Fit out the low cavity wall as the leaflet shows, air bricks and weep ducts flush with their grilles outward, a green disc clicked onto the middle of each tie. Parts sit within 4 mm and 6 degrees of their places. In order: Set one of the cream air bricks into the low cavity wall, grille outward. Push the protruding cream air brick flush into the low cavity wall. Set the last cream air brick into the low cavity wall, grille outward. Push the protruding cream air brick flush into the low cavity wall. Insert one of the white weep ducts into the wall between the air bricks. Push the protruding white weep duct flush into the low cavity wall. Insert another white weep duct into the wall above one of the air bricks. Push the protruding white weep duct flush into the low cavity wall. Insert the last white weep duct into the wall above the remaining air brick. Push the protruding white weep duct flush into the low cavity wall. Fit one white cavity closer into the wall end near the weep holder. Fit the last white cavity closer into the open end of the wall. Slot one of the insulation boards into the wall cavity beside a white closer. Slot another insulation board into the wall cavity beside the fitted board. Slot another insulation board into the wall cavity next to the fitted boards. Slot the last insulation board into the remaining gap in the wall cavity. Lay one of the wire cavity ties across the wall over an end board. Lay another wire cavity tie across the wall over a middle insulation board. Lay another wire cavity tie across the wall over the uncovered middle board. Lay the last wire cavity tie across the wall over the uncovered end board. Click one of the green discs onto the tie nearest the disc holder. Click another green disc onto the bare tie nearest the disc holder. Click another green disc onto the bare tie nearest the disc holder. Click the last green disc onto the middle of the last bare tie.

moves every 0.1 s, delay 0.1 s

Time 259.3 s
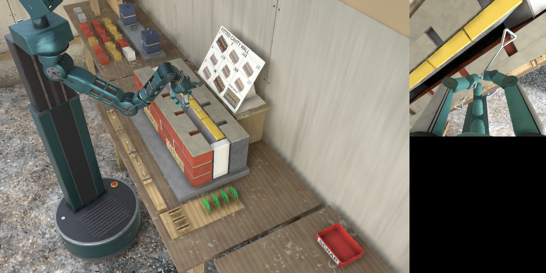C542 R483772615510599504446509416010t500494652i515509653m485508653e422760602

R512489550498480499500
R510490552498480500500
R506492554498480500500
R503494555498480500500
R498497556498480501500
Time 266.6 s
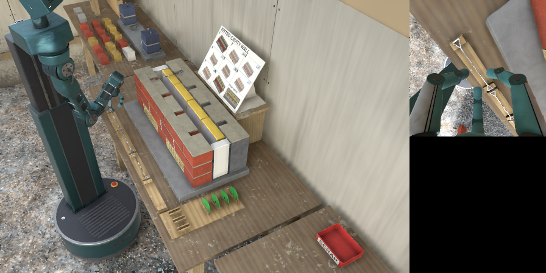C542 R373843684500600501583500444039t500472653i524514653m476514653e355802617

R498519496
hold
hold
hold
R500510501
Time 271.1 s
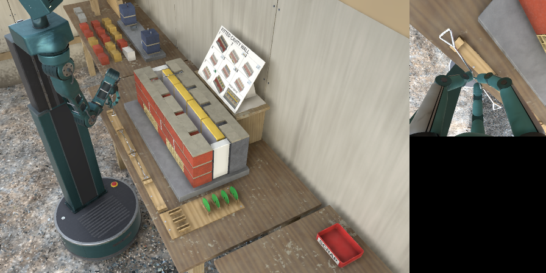C542 R373828685502600501566500425010t500483652i506504651m486508652e356801621

R506451520504519499500
R507453523505519500500
R512453524506519500500
R518455522506519500500
R528458516506519500500
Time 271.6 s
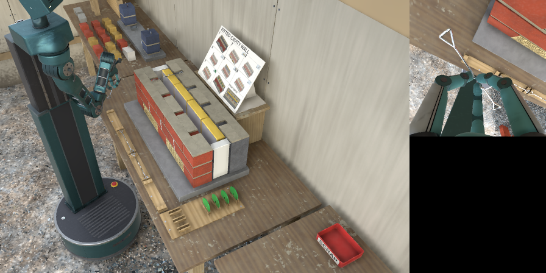C542 R377803697504599509537507407010t500483652i506504651m486508652e363795637

R537461509506518501500
R544467500506517501500
R549474493505517501500
R551480487505516501500
R552485483504515502500
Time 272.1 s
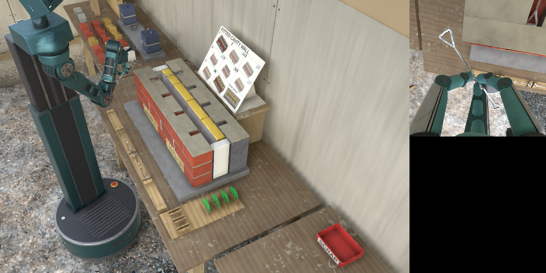C542 R399786699506598517506517402010t500483652i506504651m486508652e377788643

R552489480503514502500
R552492478502513502500
R552494477502512502500
R552496476501512502500
R551497475499511502500
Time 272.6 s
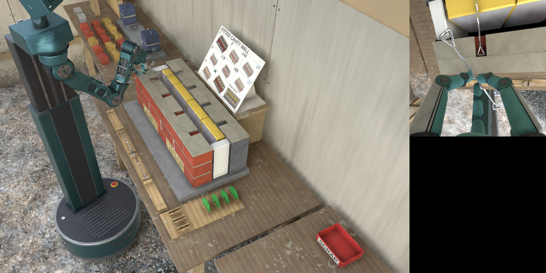C542 R423781689506598520484521404010t500483652i506504651m486508652e389784638

R549497474498509502500
R549496473497508502500
R549497471497508502500
R548497469496508502500
R547497468495507502500
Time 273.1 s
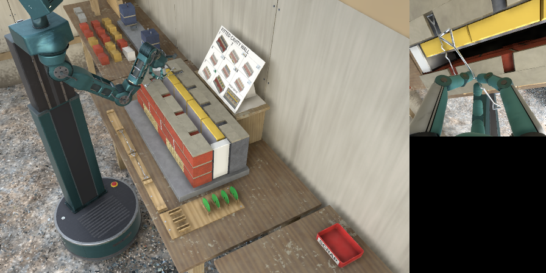C542 R449780676505599516467517407010t500483652i506504651m486508652e403777632

R546497467495506502500
R544498465495505502500
R541499462495505501500
R539499459495505501500
R535500456496505501500
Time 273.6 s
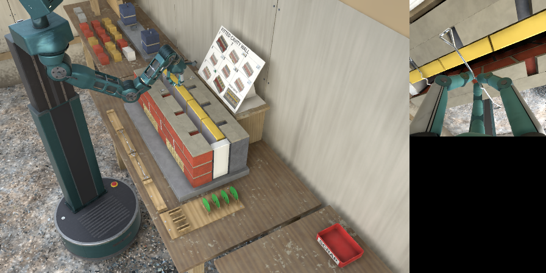C542 R473779658502600507456507410010t500483652i506504651m486508652e416765624

R531503454496504501500
R527515456497504500500
R523525463498504500500
R515532475498504500500
R507531488499503499500
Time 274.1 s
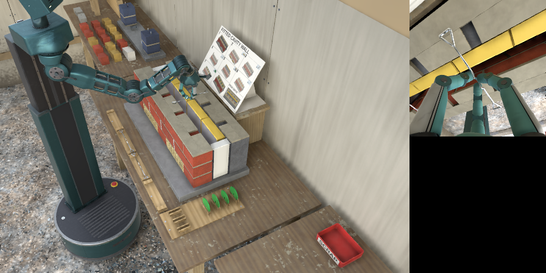C542 R489784636500600501449501414010t500483652i506504651m486508652e422758613

R502521496
hold
hold
hold
hold
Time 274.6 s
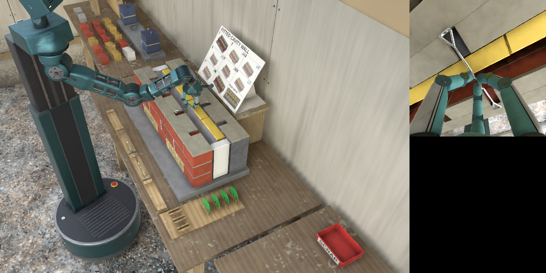C542 R491793632501600500447500415010t500483652i506504651m486508652e421762611

R500504501
R500509501500501501500
R500511501
R500509500
R500505500
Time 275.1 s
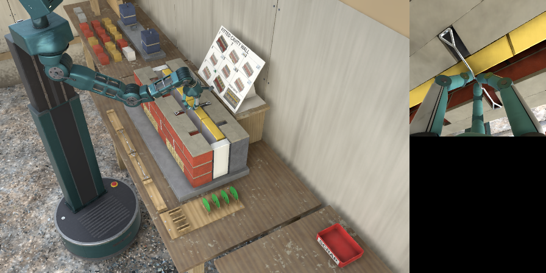C542 R491797632500600500446500416010t500483652i506504651m486508652e420763611

hold
R500500500
hold
Rt500490500i509505500m491505500
Rt500484499m491505499
Rt500486498i509505499m491505498
Rt500491500i508505501m493504500
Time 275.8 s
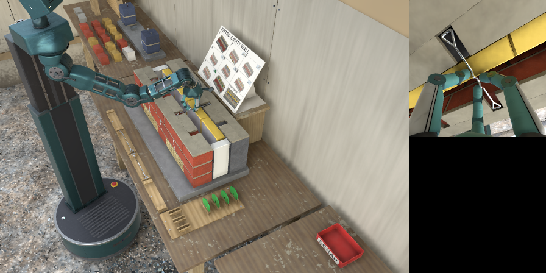C542 R491797632500600500446500416031t500470651i513508651m478513651e420763611

Rt500501501i503502501m497502501
Rt500504502i500500502m500500502
Rt500505501
Rt500503500
hold
